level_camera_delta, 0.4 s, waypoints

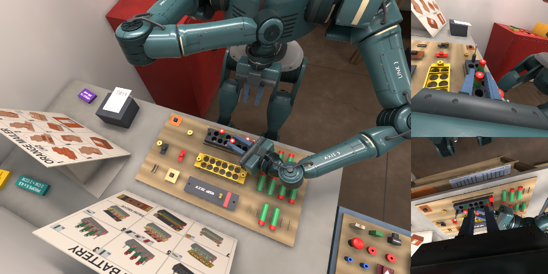R 84 520 373, -11 96 -26, 92 0 -39, 23. L 24 623 281, -70 29 65, 68 0 73, 23. Base. Camera 701, -10 89 44, 99 11 0

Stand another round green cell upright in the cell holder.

R500500500 L509469485507496481500 B500500500
